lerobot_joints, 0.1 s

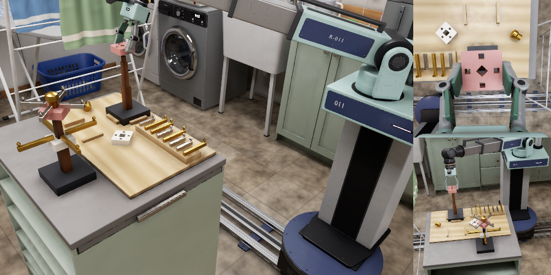R joints 51 103 171 150 20 -86 130, 625 -593 258, 44 0 -90, 1 -100 0, 55. Torso joints 654. Base. Camera 1222 390 635, -60 -60 -53, -72 69 4
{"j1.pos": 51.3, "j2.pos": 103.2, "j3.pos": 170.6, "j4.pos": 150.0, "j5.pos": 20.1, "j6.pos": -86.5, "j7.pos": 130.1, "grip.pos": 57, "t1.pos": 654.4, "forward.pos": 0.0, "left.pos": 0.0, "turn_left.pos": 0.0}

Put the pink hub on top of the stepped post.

{"j1.pos": 51.3, "j2.pos": 101.4, "j3.pos": 168.0, "j4.pos": 147.5, "j5.pos": 20.2, "j6.pos": -84.8, "j7.pos": 129.5, "grip.pos": 47, "t1.pos": 654.4, "forward.pos": 0.0, "left.pos": 0.0, "turn_left.pos": 0.0}
